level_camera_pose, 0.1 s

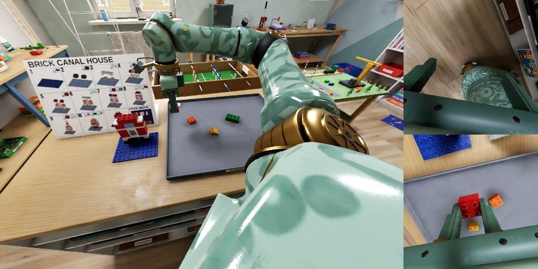R -101 281 416, 0 100 -1, -18 1 98, 30. L -350 562 -144, 0 100 0, 53 0 85, 110. Base. Head -58 46. Camera 1228, 0 72 69, 100 0 0
R475570354500600499482501598030 L412641214500600500553500585110 B500500500 E500500

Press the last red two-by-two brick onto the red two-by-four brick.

R459567350499600500481500598019
